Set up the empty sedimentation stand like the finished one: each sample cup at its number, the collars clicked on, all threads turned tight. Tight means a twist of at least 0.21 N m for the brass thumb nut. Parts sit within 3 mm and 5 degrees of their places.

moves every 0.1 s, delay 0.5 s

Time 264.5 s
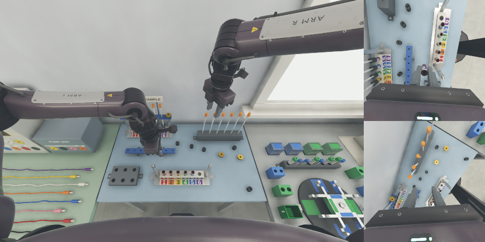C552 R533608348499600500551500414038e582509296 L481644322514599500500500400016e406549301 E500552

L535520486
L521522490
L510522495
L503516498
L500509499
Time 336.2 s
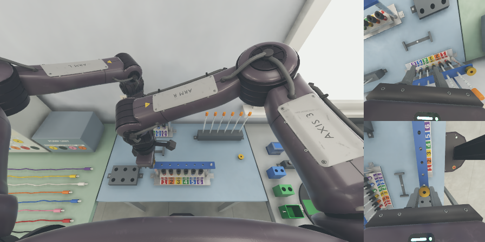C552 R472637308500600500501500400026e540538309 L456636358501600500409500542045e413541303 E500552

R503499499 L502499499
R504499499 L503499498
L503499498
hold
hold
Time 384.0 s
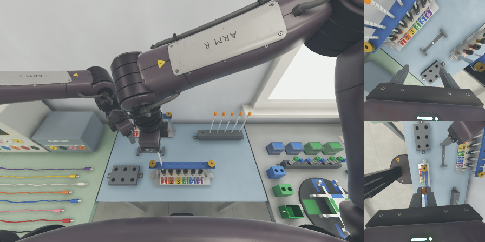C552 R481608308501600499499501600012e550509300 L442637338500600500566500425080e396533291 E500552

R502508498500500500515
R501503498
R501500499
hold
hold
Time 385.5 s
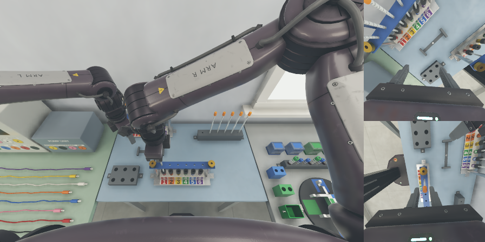C552 R482621308500600499499501600026e548515303 L442636338500600500566500425080e397533291 E500552

R547489536e531494494
R547494538501501500500e527498495
R546499539e522502497
R546502540e517504499
R545504541e514509502
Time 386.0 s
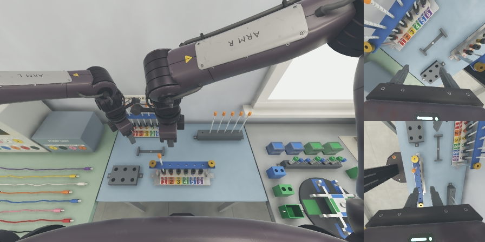C552 R497608321500600499499501600030e563507300 L442636338500600500566500425080e396533291 E500552

R545505541e514517507
R542510539e514526512
R539516536e510530514
R530520528e503526512
R520519520
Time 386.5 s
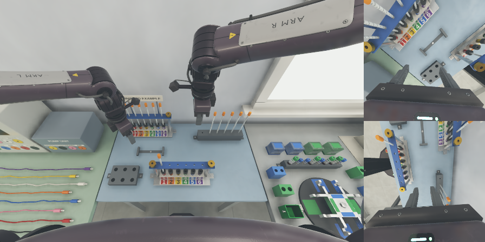C552 R522608343500600500500500600030e576508298 L442636338500600500566500425080e396533290 E500552

R511514510
R504508503
R501503500e498508504
hold
hold
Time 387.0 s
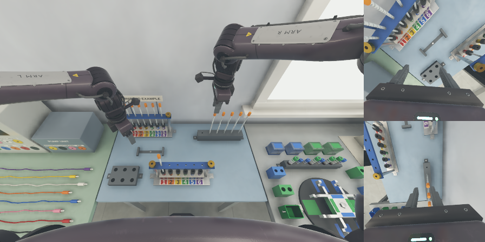C552 R539616360500600499500501600030e581519302 L442637338500600500566500425080e396533290 E500552

hold
R499504498
R498509497
R498515497
R499518498
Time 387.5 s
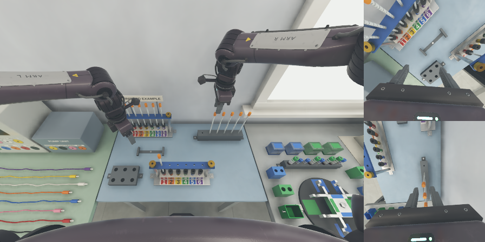C552 R541619363500600500500500600030e581523304 L442637338500600500566500425080e396533290 E500552

R500515498e499516505
R501508499500500500479e500514504
hold
hold
hold
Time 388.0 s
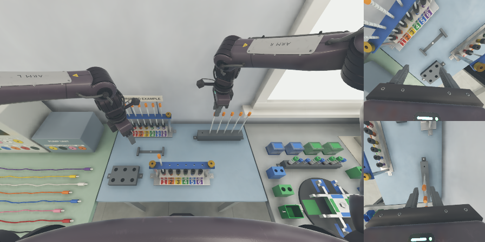C552 R540626362500600500500500600030e581527305 L442637338500600500566500425080e396533290 E500552

hold
hold
hold
R500495498
R500488498
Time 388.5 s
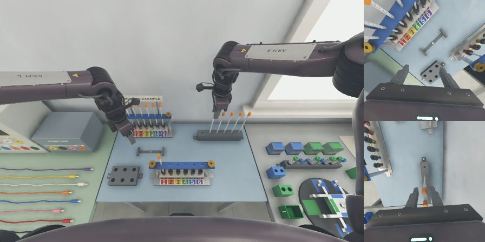C552 R540628362500600500500500600028e581530306 L442637338500600500566500425080e396533290 E500552

R501477498
R501467498
R500458498
R498453496
R492454490e492473490
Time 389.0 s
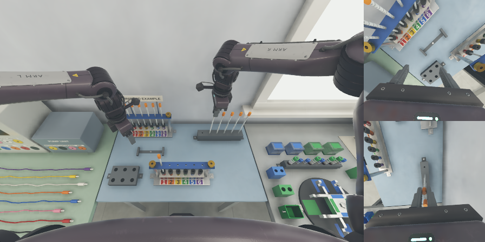C552 R540626362500600500500500600012e582528305 L442637338500600500566500425080e396533290 E500552

R485458483e489470488
R476465474e489472488
R468473466e490477489
R463480461e489481491
R461485458e487482491
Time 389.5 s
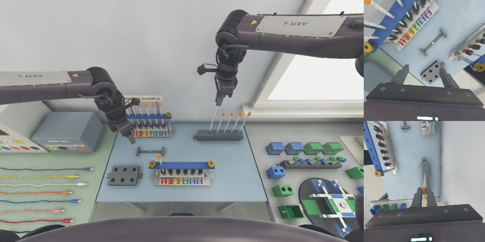C552 R539603360500600500500500600012e582517300 L442637338500600500566500425080e396533290 E500552

R460487456e487486493
R460487456e486491496
R461487456e482487494
R461488456e479486493
R462492457e479492497
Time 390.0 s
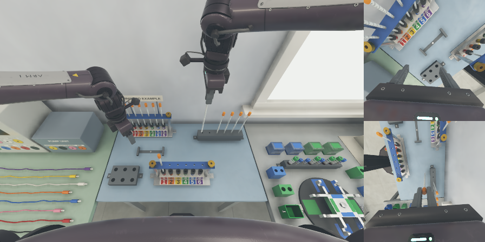C552 R523590345501600500500500600012e578506295 L442637338500600500566500425080e396533290 E500552

R465496460e479498501
R472502468e482501503
R481507477
R490508486
R497506493
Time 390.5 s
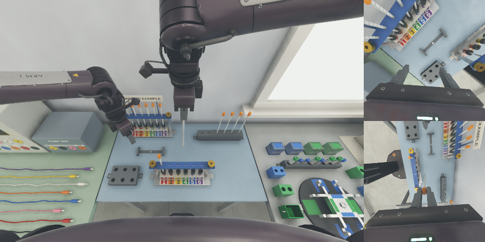C552 R499583319501600500500500600012e568497290 L442637338500600500566500425080e396533291 E500552

hold
hold
hold
hold
R501500499
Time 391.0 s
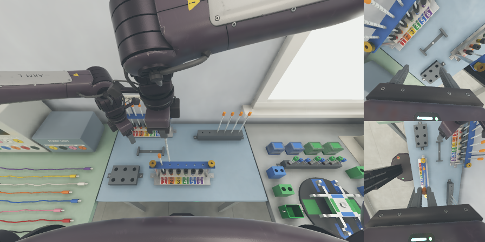C552 R489586308501600500500500600012e561497292 L442636338500600500566500425080e397533291 E500552

R501500499
hold
hold
R502503498
R503508497
R503512497
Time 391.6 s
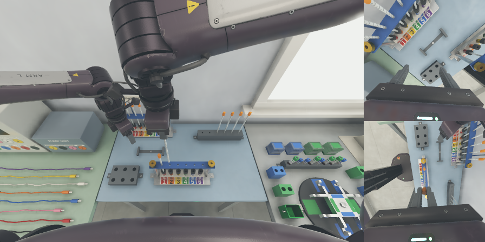C552 R489586308500600500500500600012e561498292 L442636338500600500566500425080e396533291 E500552

R503515497
R502520498
R501524499
R501530500499500500500
R500534501e491516512
R501533501e490515510
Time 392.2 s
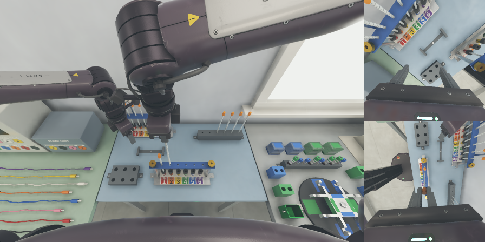C552 R490590308501600500500500600012e561499294 L442636338500600500566500425080e396533291 E500552

R501530499500500500500e492515509
R501530498e492516510
R501529499
R502526499
R501521499
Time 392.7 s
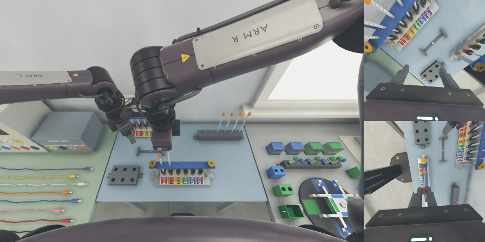C552 R489607308501600499500501600012e558506299 L442637338500600500566500425080e396533291 E500552

R501514499
R501508498500500500514
hold
hold
R502500499
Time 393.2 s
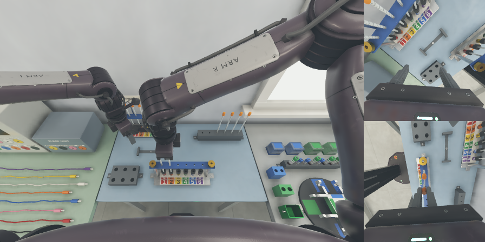C552 R490624308501600498500502600012e554516305 L442637338500600500566500425080e396533291 E500552

hold
hold
R501498499
R501495499
R501490499500500500505
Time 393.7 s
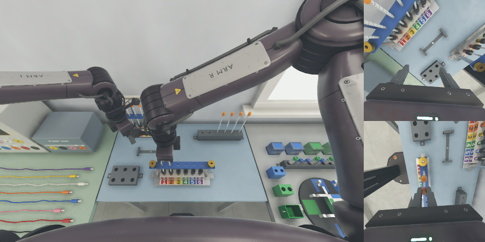C552 R490626308501600498500502600024e553518305 L442637338500600500566500425080e396533291 E500552

R504481500501500500500
R508475503e511484492
R518473509
R529475515
R541480523
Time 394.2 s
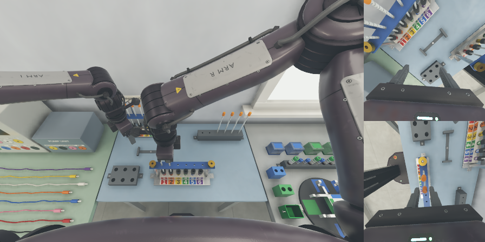C552 R490624308501600498500502600031e554517305 L442637338500600500566500425080e396533291 E500552

R549485529501500500500
R550490534e534494489
R547494537e526496490
R545497540e519501494
R544499543
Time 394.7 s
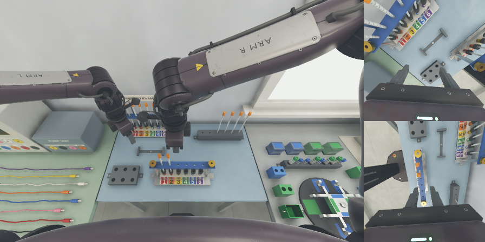C552 R499612314501600499500501600031e563509301 L442636338500600500566500425080e397533291 E500552

R543502544e514514504
R542505544e514523509
R542510541500500500500e508523510
R539515537e504524511
R531518529e500523512
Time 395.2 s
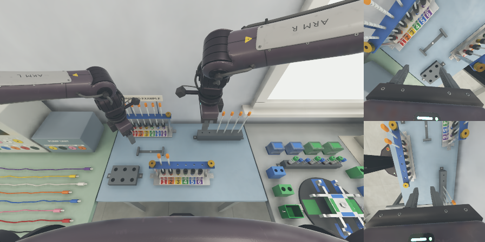C552 R525608335500600500500500600031e580507295 L442636338500600500566500425080e396533291 E500552

R521519520e498521511
R512515511e498517508
R505509503501500500500e500513505
R501503500
hold
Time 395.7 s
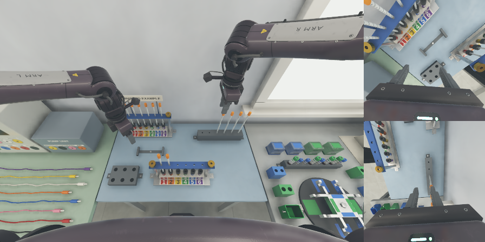C552 R547613358500600499500501600031e587517298 L442636338500600500566500425080e396533290 E500552

hold
hold
hold
hold
R500499498
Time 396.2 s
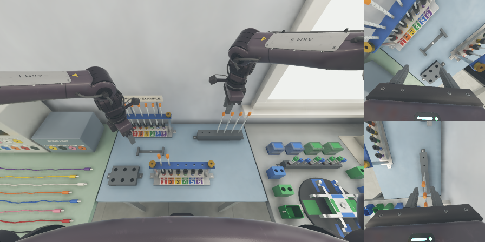C552 R551619363500600500500500600031e588525301 L442636338500600500566500425080e396533290 E500552

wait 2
R499503498
R497509497
R498515497
R499518498
R500514498
R500508498500500500479
hold
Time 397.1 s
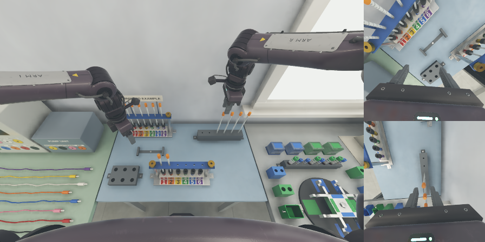C552 R551620363500600500500500600031e588525302 L442636338500600500566500425080e396533290 E500552

hold
hold
hold
hold
R501499499
